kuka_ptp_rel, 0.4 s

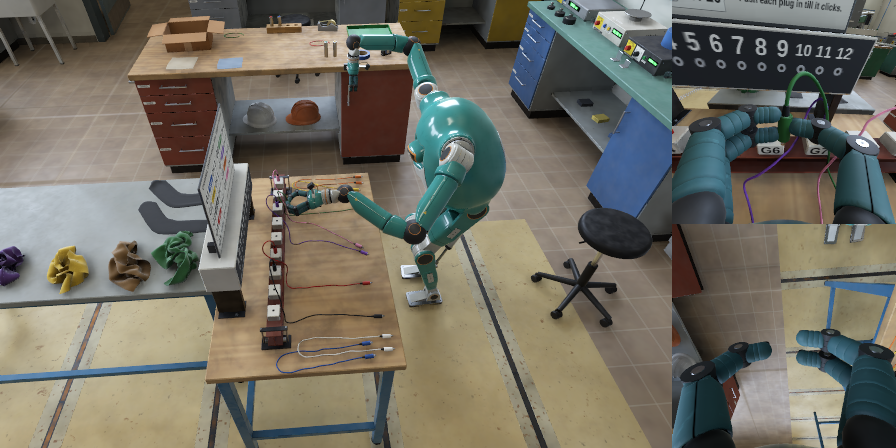R joints 92 115 -59 102 111 -97 -74, 393 -490 261, 1 0 -100, 1 100 0, 24, tips 0 -21 129, 12 20 130, -12 20 130. L joints 55 55 -26 101 3 -44 150, 723 277 188, 98 -4 -18, -4 -100 2, 7, tips 0 13 128, 12 -11 130, -12 -12 129. Torso joints 417. Base. Camera 601 1529 1300, -4 -71 -70, -100 7 -1

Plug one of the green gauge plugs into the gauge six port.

R: PTP_REL {A1 0.09, A2 0.09, A3 0.11, A4 0.09, A5 0.05, A6 -0.09, A7 0.07}
R: GRIP(23.3)
L: PTP_REL {A1 -0.77, A2 -13.87, A3 9.90, A4 -18.28, A5 -15.38, A6 20.46, A7 -2.24}
L: GRIP(0.0)
